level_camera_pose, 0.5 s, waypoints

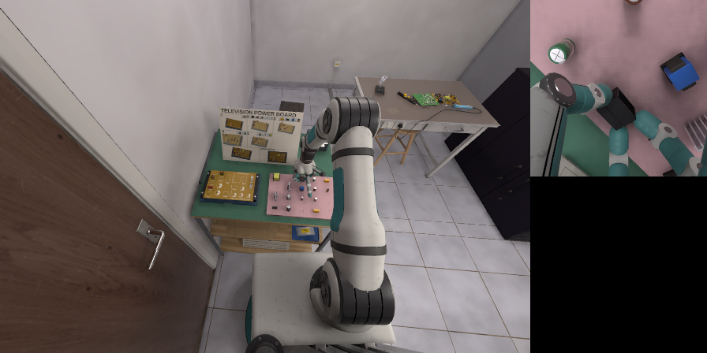R 192 864 603, 1 100 0, -100 1 9, 28, tips 0 -23 146, 112 -37 130, 13 18 147, -13 18 147, -112 -36 129. Base. Camera 897, 0 82 58, 100 0 0
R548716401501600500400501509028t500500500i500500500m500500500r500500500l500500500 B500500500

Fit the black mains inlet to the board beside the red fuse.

R548710401501600500400501509009t500529480i489504510m485477483r514477484l511504509
